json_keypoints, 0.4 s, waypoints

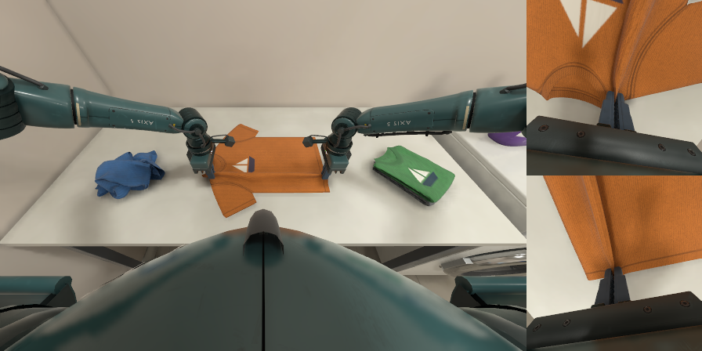R 480 -213 830, -1 0 -100, 100 0 -1, 3. L 482 179 829, 1 -1 -100, -100 -1 -1, 4. Base. Head 0 52. Camera 104 0 1306, 62 0 -79, 0 -100 0
{"right": {"points": [480.8, -212.6, 949.8, 468.3, -213.1, 829.9, 491.6, -213.2, 829.7]}, "left": {"points": [481.5, 180.0, 949.4, 470.4, 179.2, 829.3, 494.1, 179.4, 829.4]}, "base": [0.0, 0.0, 0.000], "head": [0.001, 0.907]}

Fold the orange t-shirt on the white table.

{"right": {"points": [488.9, -213.3, 977.7, 477.7, -213.2, 857.8, 498.4, -213.3, 857.7]}, "left": {"points": [490.5, 180.1, 976.8, 480.3, 179.7, 856.8, 500.3, 179.8, 856.8]}, "base": [0.1, 0.5, 0.000], "head": [0.000, 0.906]}
